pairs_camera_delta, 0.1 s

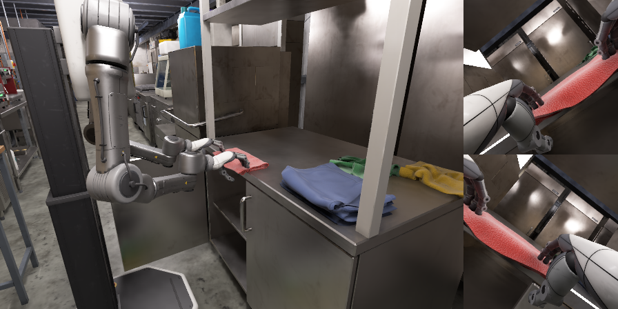R 25 72 1097, 57 62 54, 66 -74 15, 64, tips 12 10 134, 25 91 135, 7 91 135, -11 91 132. L -71 13 1279, 59 63 51, -68 73 -12, 64, tips 12 -11 134, 25 -91 135, 7 -91 135, -11 -92 131. Base. Camera 1280, -2 -95 -32

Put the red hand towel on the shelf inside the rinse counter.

R: position x=+2 y=+0 z=+1 rotation rx=-0.2 ry=-0.1 rz=+0.3 grip=-9 thumb thumb_x=+1 thumb_y=+4 thumb_z=+0 index index_x=+0 index_y=-5 index_z=+0 middle middle_x=+0 middle_y=-5 middle_z=+0 ring ring_x=+0 ring_y=-5 ring_z=+0 | L: position x=+1 y=-1 z=+1 rotation rx=-0.2 ry=-0.1 rz=+0.4 grip=-10 thumb thumb_x=+1 thumb_y=-5 thumb_z=+0 index index_x=+0 index_y=+6 index_z=+0 middle middle_x=+0 middle_y=+5 middle_z=+0 ring ring_x=+0 ring_y=+5 ring_z=+0 | base forward=+0 left=+0 turn_left=+0.0
